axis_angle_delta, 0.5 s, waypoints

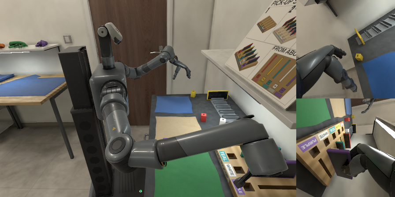R 566 -567 932, 70 -12 -70, 18 98 1, 6, tips 17 36 123, 25 58 125, 6 58 125, -14 42 56. L 548 257 952, 0 0 -100, -100 0 0, 96, tips 17 13 122, 29 -106 123, 6 -107 125, -18 -107 121. Base. Camera 140 -881 1379, 11 89 -45, 99 -15 -5

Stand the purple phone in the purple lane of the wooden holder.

right position: 4.3 -1.2 -2.9; rotation: 0.12 -0.08 -0.99 1.6; gripper: 0.0; thumb: 0.5 3.2 -1.6; index: -0.1 -1.8 -0.8; middle: 0.0 -1.6 -0.9; ring: 0.0 0.1 0.0
left position: 0.0 0.1 -0.1
base: 0.0 0.0 0.0
